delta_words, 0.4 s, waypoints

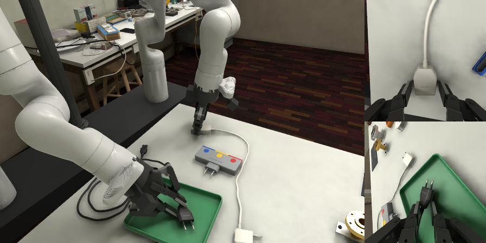R -53 480 364, 64 77 -1, -70 57 -43, 21. L 17 488 664, -20 98 5, -23 0 -97, 54. Camera 518, -4 58 81, 100 7 0

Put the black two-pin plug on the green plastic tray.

R left 3 up 2 near 2 tipaway 0 open 9 L right 3 up 11 near 1
